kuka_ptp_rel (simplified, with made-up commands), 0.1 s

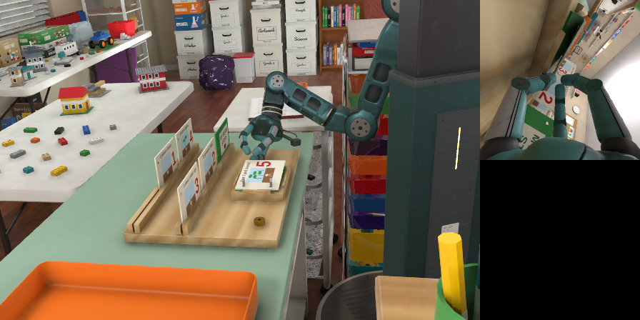R joints -58 11 110 39 -113 -68, 95 411 841, -78 57 -25, -20 15 97, 9, tips 0 -16 152, 9 5 151, -10 6 152. Torso joints 556. Base. Camera -1093 686 1340, 90 -18 -39, -23 -97 -8

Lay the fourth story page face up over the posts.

PTP_REL {A1 0.32, A2 -0.01, A3 -0.05, A4 0.05, A5 -0.12, A6 -0.27}
GRIP(9.4)
SET_middle({middle_x -1.2, middle_y 0.7, middle_z 0.1})
